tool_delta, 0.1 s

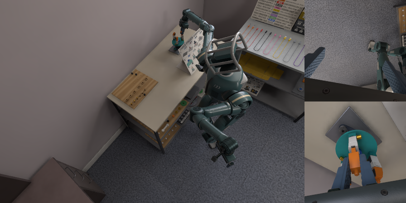R 93 1357 1579, -23 97 -9, 32 -1 -95, 18. L 232 1170 290, 0 100 0, -35 0 94, 110. Base. Camera 1548, -13 85 50, 99 15 0

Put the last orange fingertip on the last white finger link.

R502500506500500500493 L500500500
